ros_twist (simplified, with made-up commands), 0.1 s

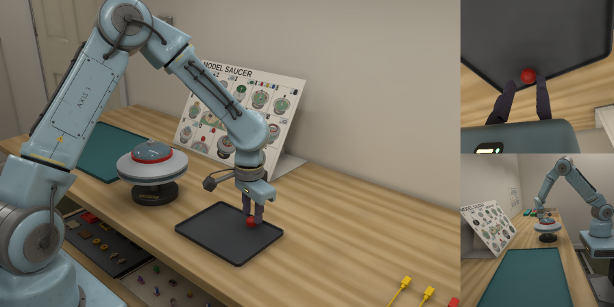R 506 -130 38, 0 0 -100, 26 97 0, 36. Base. Camera -133 -666 552, 67 62 -41, 68 -74 0

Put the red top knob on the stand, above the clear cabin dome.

twist: {linear: {x: -0.005, y: -0.004, z: -0.049}, angular: {x: 0.00, y: 0.00, z: 0.00}}
gripper: {position: 0.036}
cmd_vel: {linear: {x: 0.000, y: 0.000}, angular: {z: 0.00}}
